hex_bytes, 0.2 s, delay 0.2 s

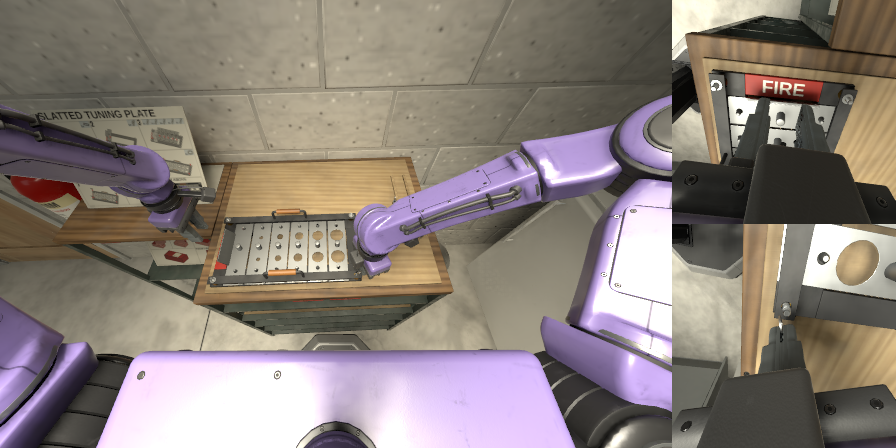R 79 562 212, 0 100 0, -38 0 93, 1. L -354 499 289, 0 100 -1, 4 1 100, 28. Base. Head 0 58. Camera 629, 0 85 53, 100 0 0

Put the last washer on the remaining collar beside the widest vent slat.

73A8817D08AD7FF801FEB800800800800800800B2F800800800800800
